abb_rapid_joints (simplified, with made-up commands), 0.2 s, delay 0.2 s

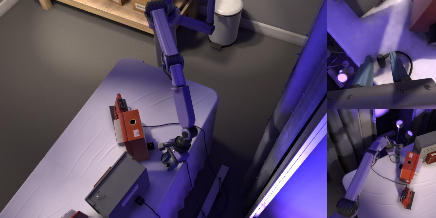R joints -20 -22 86 45 -39 48 -78, 594 333 26, 41 -26 -88, -55 -83 -1, 36. Camera 999 625 1275, -43 -30 -85, -48 88 -7
MoveAbsJ [-20.1,-22.0,86.3,44.9,-38.9,47.7,-78.0], v10, fine, tool0;
g_MoveTo 36.2;

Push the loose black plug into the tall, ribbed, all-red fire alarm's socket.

g_MoveTo 2.7;
